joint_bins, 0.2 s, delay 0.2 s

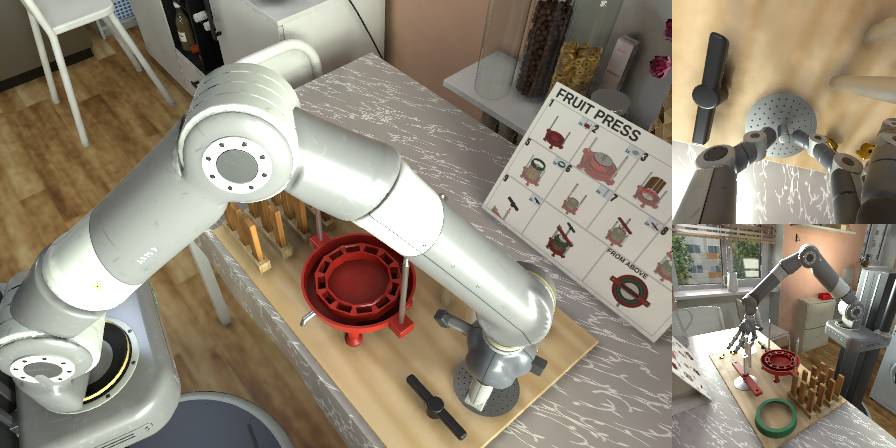R joints 15 42 -11 96 8 47 -81, 620 -216 48, 10 6 -99, 86 50 12, 20, tips 0 -22 176, 30 123 158, 0 21 178, -30 122 159. Torso joints 707. Camera 265 -472 899, 24 60 -76, 90 -42 -5

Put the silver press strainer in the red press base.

128 128 128 128 128 128 128 18 128 126 128 128 128 128 128 126 128 128 128 128 128
